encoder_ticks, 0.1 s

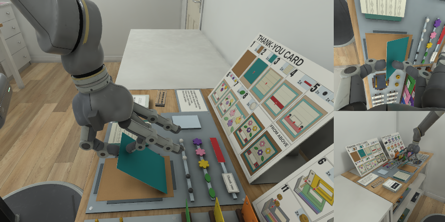R joints 26 15 -19 121 6 41 -45, 433 -319 92, 19 -7 -98, 91 -36 20, 13, tips 0 -20 158, 30 125 157, 0 16 160, -30 122 160. Torso joints 685. Base. Camera 373 -653 436, 37 73 -57, 90 -43 2
2346,2215,1836,3425,2111,2512,1534,13,0,-20,158,30,125,157,0,16,160,-30,122,160,685,0,0,2048

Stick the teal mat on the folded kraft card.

2352,2212,1840,3444,2128,2489,1526,13,0,-19,158,30,125,156,0,16,160,-30,125,156,685,0,0,2048
